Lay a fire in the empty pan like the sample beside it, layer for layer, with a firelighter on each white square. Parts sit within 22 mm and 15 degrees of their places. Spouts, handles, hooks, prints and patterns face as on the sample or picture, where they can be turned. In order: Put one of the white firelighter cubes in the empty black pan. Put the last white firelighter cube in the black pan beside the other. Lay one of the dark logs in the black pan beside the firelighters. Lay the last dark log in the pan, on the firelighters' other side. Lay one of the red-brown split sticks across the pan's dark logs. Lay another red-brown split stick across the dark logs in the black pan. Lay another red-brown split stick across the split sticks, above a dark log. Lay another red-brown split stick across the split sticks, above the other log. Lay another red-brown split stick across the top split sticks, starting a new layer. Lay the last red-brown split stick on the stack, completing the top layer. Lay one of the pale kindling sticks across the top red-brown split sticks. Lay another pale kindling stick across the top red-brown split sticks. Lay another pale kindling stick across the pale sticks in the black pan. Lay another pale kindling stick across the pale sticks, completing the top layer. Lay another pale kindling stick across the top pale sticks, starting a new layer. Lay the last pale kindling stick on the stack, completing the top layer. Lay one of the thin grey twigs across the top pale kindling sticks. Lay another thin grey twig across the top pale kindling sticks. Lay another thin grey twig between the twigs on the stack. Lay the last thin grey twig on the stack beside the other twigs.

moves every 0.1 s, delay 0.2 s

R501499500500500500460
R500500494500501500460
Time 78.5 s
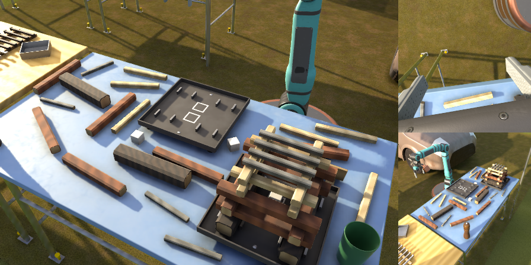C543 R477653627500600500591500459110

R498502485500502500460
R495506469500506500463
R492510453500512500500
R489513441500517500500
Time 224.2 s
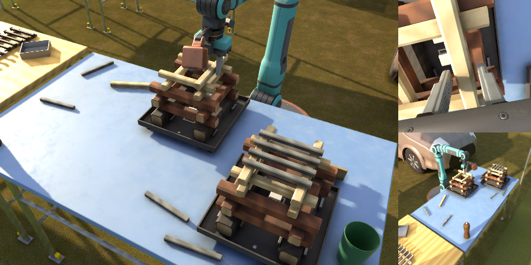C543 R511656492499600500588501452036

hold
R501489501
R500478502
R497467504500501500500
R492463507500502500500
R479472517500506500500
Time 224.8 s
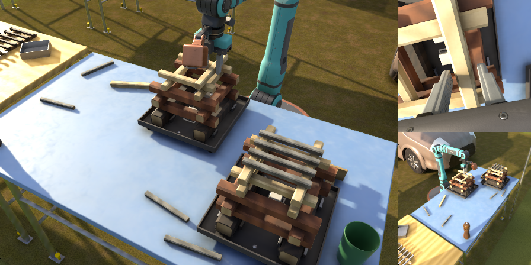C543 R511654492499600500588501452036

R466485527500511500500
R454500536500515500500
R449509540500517500506
R447516541500518500500
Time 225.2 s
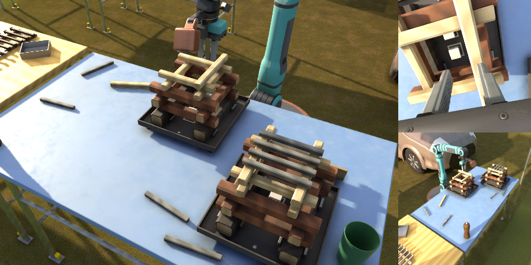C543 R505644496500600500585500447036

R447520541501519500500
R447523541501519500500
R448524541501519501500
R448525541500519501500
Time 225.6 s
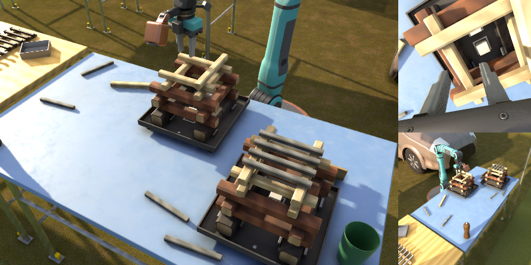C543 R488649509500600500572499431042

R449526541500519501500
R449528540501519501500
R450529539501519501500
R451531539501518501500
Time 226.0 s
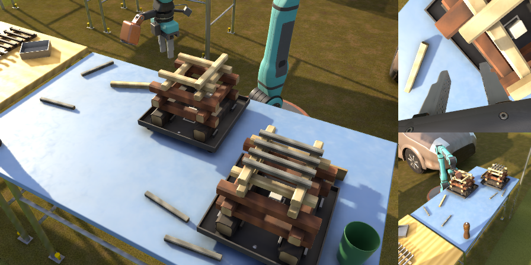C543 R470657523501600499555499416042

R451533538501518501500
R453536537501518501500
R455539535500519501500
R459545532500519500500
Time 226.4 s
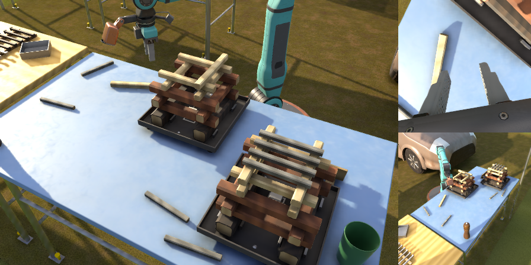C543 R453668536500600500535500406042

R464550528500519500500
R472555522501518500500
R481555516501516501500
R490546509501513501500
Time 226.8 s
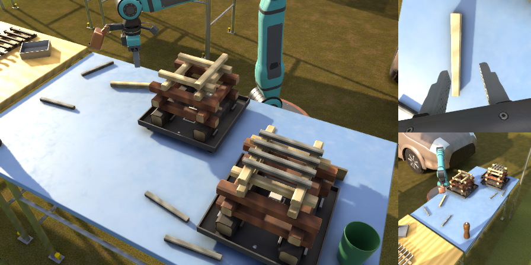C543 R438682546501600500514500401042

R496534505500509501500
R500519502500505501500
hold
hold
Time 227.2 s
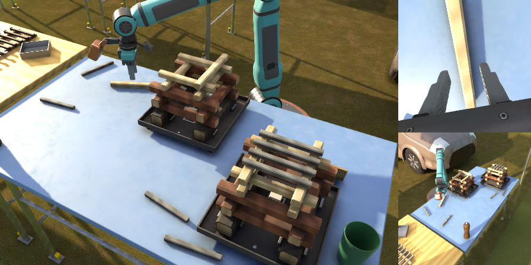C543 R432700551501600500496500400042

R501499500
hold
hold
R501503501500501500500
R501509502500503500500
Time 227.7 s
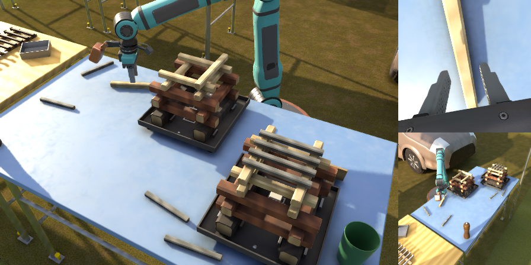C543 R432701551500600500495500400042

R501516502500504500500
R501521501500505500500
R501521501
R501518500
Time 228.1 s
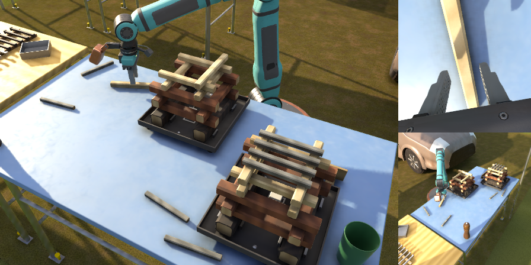C543 R432704551500600500493500400042

R501510500
hold
hold
R501499501500500500460
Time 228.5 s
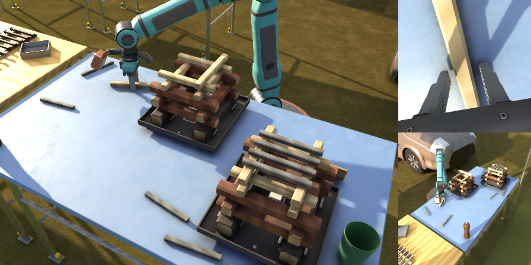C543 R432711551500600500490500401042

R501499501500500500460
R501499501500500500461
hold
R501497500
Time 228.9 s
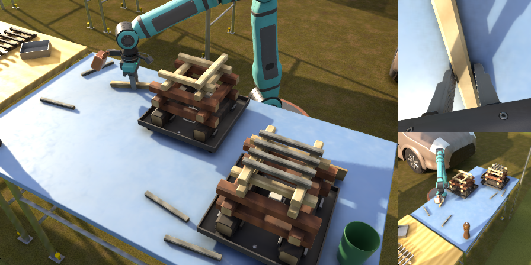C543 R432711551500600500490501401021

R501489500500499500500
R502478500500497500500
R503462499500492501500
R505448497500487501500
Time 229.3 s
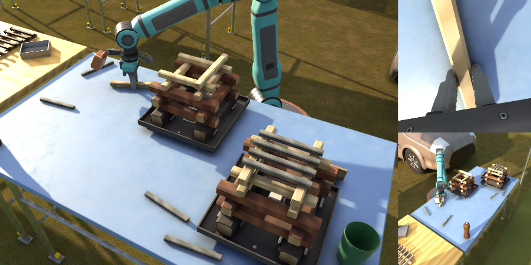C543 R432710551501600501491501400021

R509439493500482500500
R513437490500480500500
R519439485500478500500
R525441481500478500500
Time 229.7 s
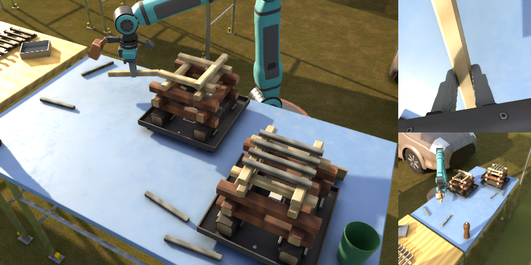C543 R434693549500600501506501400021

R530445476500478500500
R534449472499478499500
R538454469499478499500
R540458466499478499500
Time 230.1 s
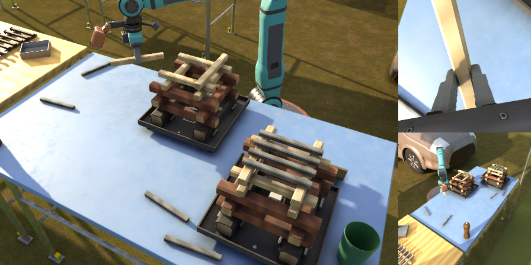C543 R442674543499600501532501405021

R542461465500478500500
R544464463500478500500
R545467462500478500500
R546469462499478500500
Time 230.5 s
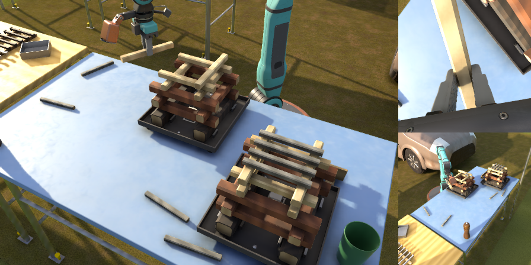C543 R455660531500600501556501417021

R547472461499478499500
R547476461499478499500
R544485463499480499500
R539495467499483499500
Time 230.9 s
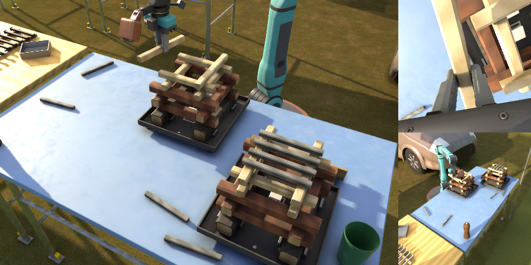C543 R470650518499600501575501434021

R528505477500488500500
R517512487500492500500
R508512495
R503507499499498499500
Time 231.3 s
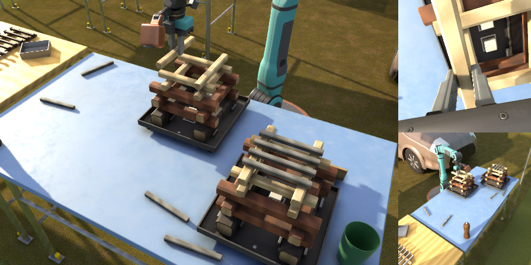C543 R482648508499600501587501450021

hold
hold
hold
R501506500
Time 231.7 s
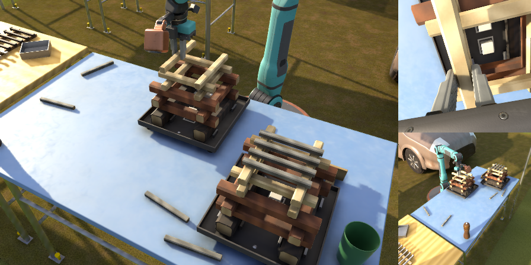C543 R483651507500600500588500452021

R501512500
R501514500
R501511501
R501507501
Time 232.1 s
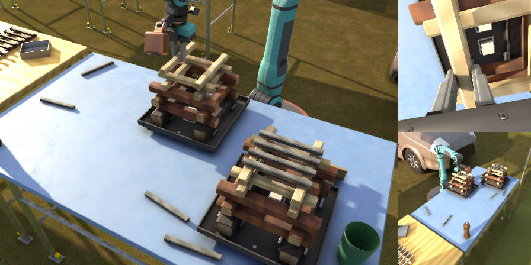C543 R483654507500600500588500452021

R501504501500500501515
hold
hold
hold
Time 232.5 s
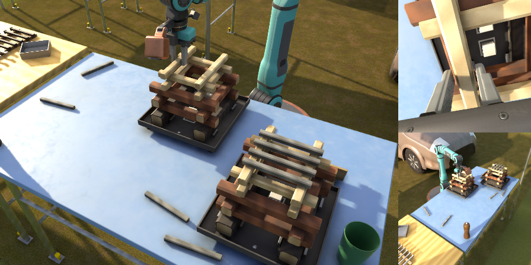C543 R483656507500600500588500452036

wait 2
R501490501
R501480501
R499469503
R494465506
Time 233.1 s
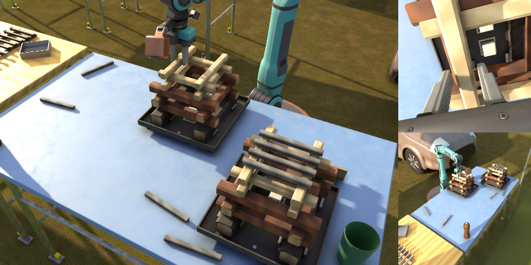C543 R483655507500600500588500452036

R483474516500501500500
R470488525500502500500
R460503534500503500500
R454513539500504500500
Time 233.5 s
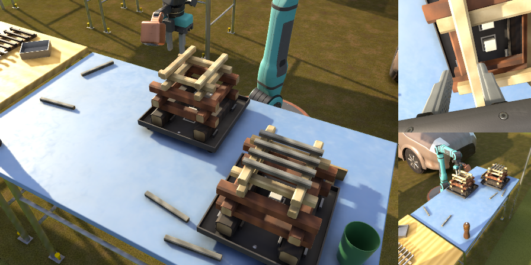C543 R480645510500600500588500452036

R452520541500505500500
R452524542501505500500
R453525541501504500500
R453526541501504501500
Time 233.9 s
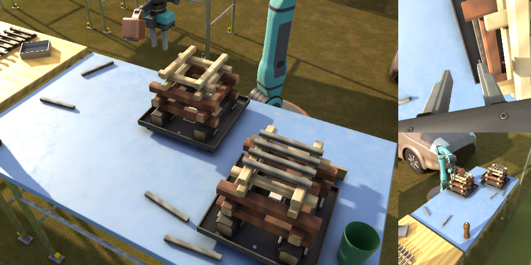C543 R464650522500600499585500448036

R453527540500504501500
R453527541500505501500
R453527540501505500500
R453527540501505501500
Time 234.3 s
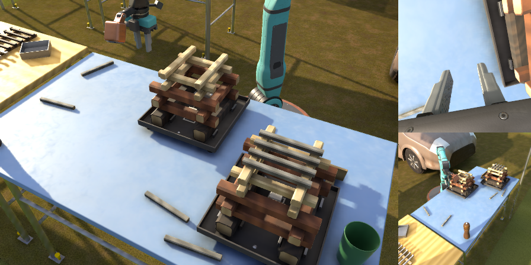C543 R448659536500600500583500444036

R453528540501504501500
R454528540500504501500
R454528540500504500500
R454529539500505500500
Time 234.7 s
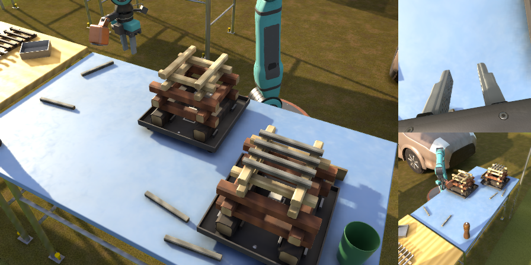C543 R431669549500600500579500439036

R454529539501505501500
R454529539501505501500
R455529539501504501500
R455530539500504501500
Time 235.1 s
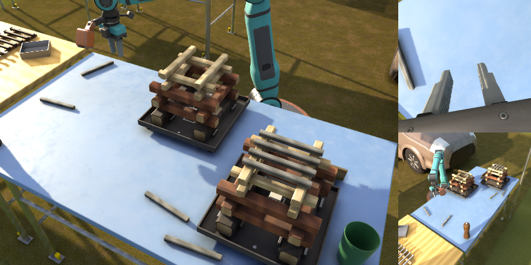C543 R415679562500600500576500434036

R455531539500504500500
R455531539500504500500
R458532536501504500500
R463531533501504501500
